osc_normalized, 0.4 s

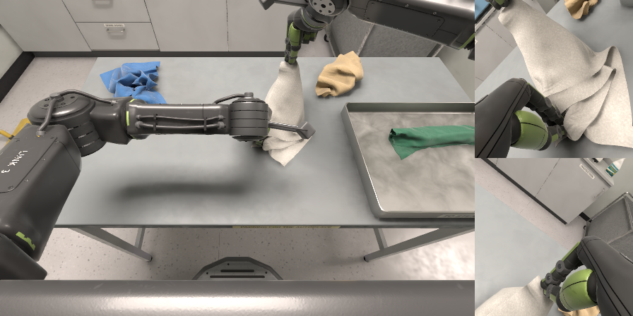R 608 -133 973, 1 1 -100, 100 0 1, 0, tips 14 38 124, 23 42 122, 7 48 126, -10 43 56, -22 42 51. L 457 -59 836, 3 -1 -100, -98 21 -3, 0, tips 15 -39 125, 22 -50 125, 7 -50 126, -10 -41 58, -21 -40 52. Base. Head 0 58. Camera 92 -1 1326, 53 0 -85, 0 -100 0

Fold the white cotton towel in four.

[0.000, 0.000, 0.000, 0.000, 0.000, 0.000, 1.00, 0.000, 0.000, 0.000, 0.000, 0.000, 0.000, 0.000, 0.000, 0.000, 0.000, 0.000, 0.000, 0.000, 0.000, 0.000, -0.003, 0.007, 0.024, 0.000, 0.000, 0.000, 1.00, 0.000, 0.000, 0.000, 0.000, 0.000, 0.000, 0.000, 0.000, 0.000, -0.003, -0.015, -0.007, -0.004, -0.008, -0.009, 0.000, 0.000, 0.000, 0.000, 0.000]
